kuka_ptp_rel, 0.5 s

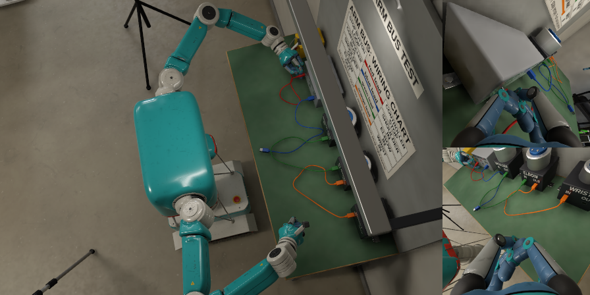R joints 107 122 -94 123 -42 54 -67, 385 -367 183, 43 61 -67, -2 -74 -68, 19, tips 0 9 111, -18 0 73, 0 41 123, 13 0 96. L joints 82 73 -98 85 18 36 -116, 596 253 53, 43 -85 -30, 7 -30 95, 19, tips 0 -9 111, -17 0 74, 0 -41 124, 13 0 96. Torso joints 333. Base. Camera 248 -586 1577, -4 37 -93, 97 -21 -12

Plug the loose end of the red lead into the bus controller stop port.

R: PTP_REL {A1 0.01, A2 0.06, A3 0.01, A4 0.02, A5 0.02, A6 0.03, A7 -0.02}
R: GRIP(4.2)
R: SET_thumb({thumb_x 0.0, thumb_y -0.9, thumb_z 0.1})
L: PTP_REL {A1 2.63, A2 2.19, A3 -2.07, A4 4.72, A5 -0.70, A6 -5.33, A7 3.56}
L: GRIP(5.3)
L: SET_thumb({thumb_x 0.0, thumb_y -0.3, thumb_z -1.6})
L: SET_middle({middle_x 0.0, middle_y -1.3, middle_z -3.4})
